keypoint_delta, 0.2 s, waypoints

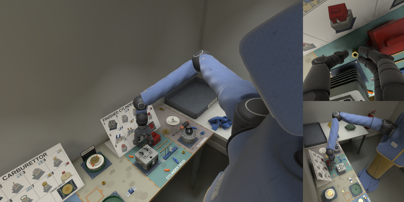R -88 1000 856, -1 100 0, 96 1 29, 28, tips 0 -26 177, 15 24 178, -15 25 178. Camera 1042, -2 59 81, 100 3 0

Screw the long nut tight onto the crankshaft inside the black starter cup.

R500500500509500502491500497t500505500i500495500m500494500
